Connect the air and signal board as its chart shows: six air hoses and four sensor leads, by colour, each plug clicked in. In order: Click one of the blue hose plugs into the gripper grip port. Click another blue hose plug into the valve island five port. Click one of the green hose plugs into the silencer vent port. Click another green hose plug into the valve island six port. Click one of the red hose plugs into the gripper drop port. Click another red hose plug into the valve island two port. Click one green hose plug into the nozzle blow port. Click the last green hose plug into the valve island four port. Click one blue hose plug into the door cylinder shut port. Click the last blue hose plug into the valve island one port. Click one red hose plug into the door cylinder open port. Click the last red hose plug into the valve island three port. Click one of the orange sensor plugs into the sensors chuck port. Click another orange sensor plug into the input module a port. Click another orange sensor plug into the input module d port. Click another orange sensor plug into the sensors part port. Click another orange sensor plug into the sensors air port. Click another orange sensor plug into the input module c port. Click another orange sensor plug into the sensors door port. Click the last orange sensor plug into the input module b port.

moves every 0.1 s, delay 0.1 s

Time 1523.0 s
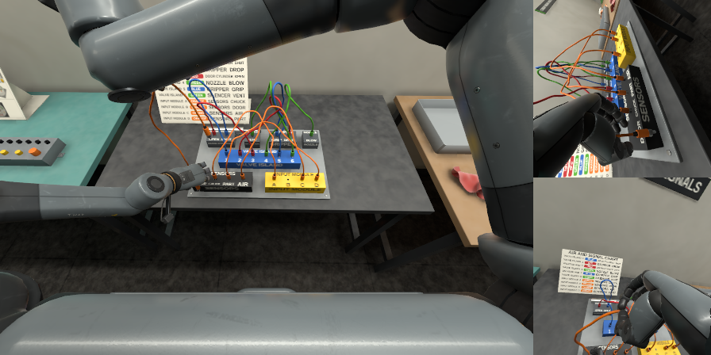C557 R447568356469594515544500590000t517537608i524551609m506545563r486542556e540512309 L436655351472580553412500453024t516474623i525433624m506433624r486433621e377554277 E500557

hold
hold
hold
hold
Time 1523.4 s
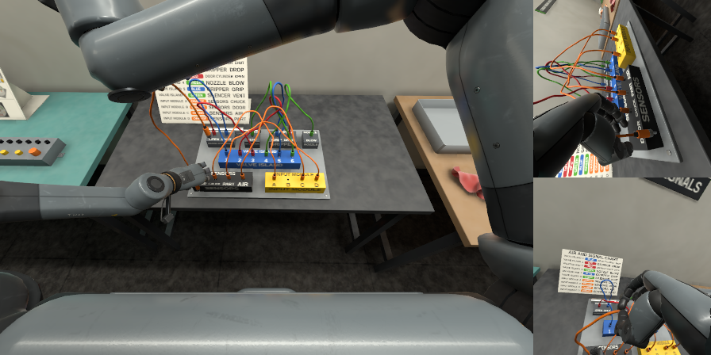C557 R447568356469594515544500590000t517537608i524551609m506545563r486542556e540512309 L436655351472580553412500453024t516474623i525433624m506433624r486433621e377554277 E500557

hold
hold
hold
hold
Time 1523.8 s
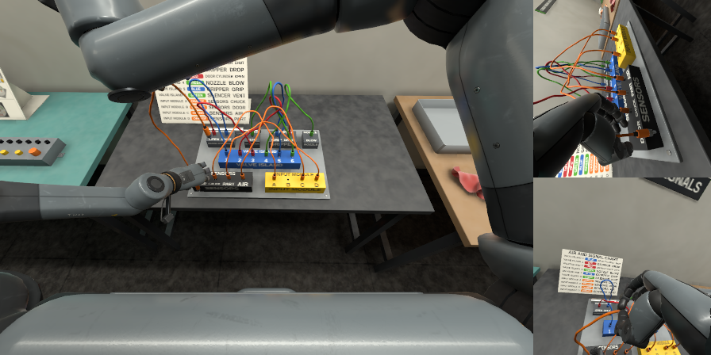C557 R447568356469594515544500590000t517537608i524551609m506545563r486542556e540512309 L436655351472580553412500453024t516474623i525433624m506433624r486433621e377554277 E500557

hold
hold
hold
hold
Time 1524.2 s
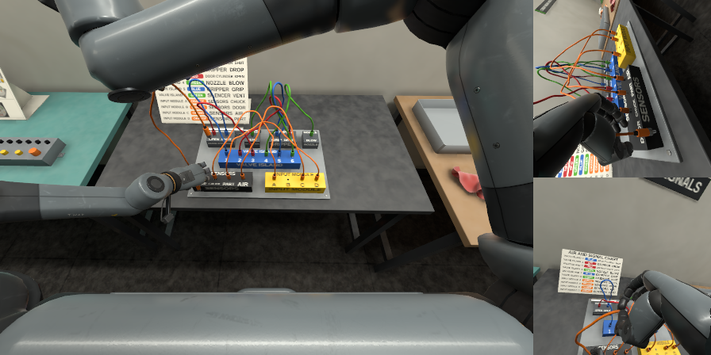C557 R447568356469594515544500590000t517537608i524551609m506545563r486542556e540512309 L436655351472580553412500453024t516474623i525433624m506433624r486433621e377554277 E500557

hold
hold
hold
hold
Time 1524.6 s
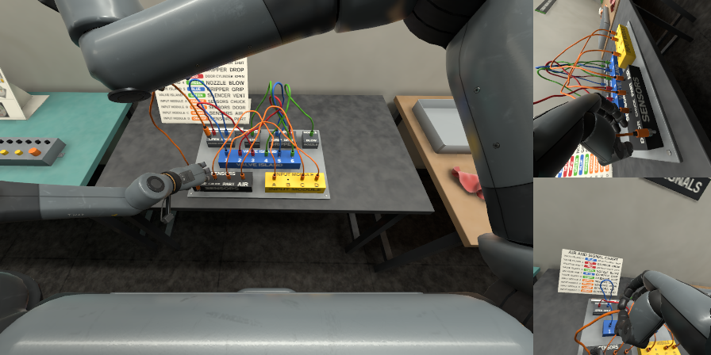C557 R447568356469594515544500590000t517537608i524551609m506545563r486542556e540512309 L436655351472580553412500453024t516474623i525433624m506433624r486433621e377554277 E500557

hold
hold
hold
hold
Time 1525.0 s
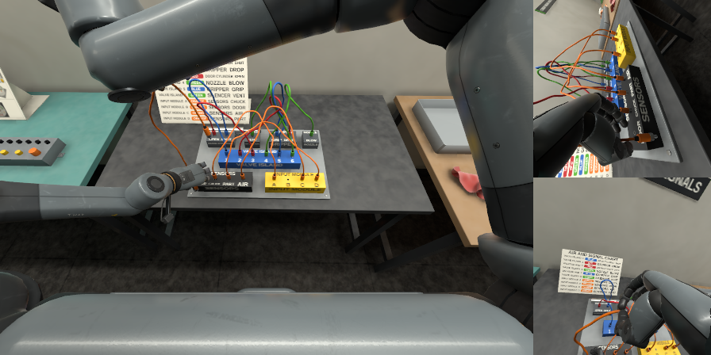C557 R447568356469594515544500590000t517537608i524551609m506545563r486542556e540512309 L436655351472580553412500453024t516474623i525433624m506433624r486433621e377554277 E500557

hold
hold
hold
hold
